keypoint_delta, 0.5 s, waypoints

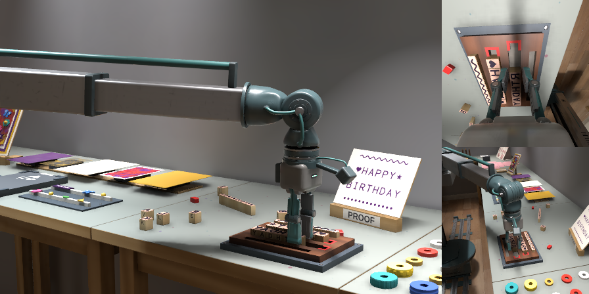R 144 338 1158, 0 100 0, -61 0 -79, 28. Base. Camera 381, 0 15 99, 100 0 0

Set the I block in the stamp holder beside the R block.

R500492500497499497503499504
